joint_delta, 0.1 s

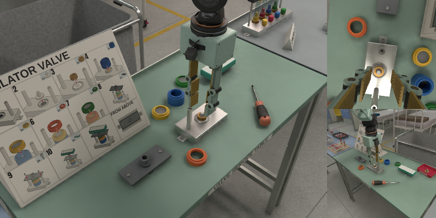R joints -28 52 79 0 49 -61, 846 434 82, 0 0 -100, 100 -1 0, 48. Torso joints 157. Camera 379 1066 736, 53 -54 -66, -71 -70 0

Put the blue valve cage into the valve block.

R514518444501540486526
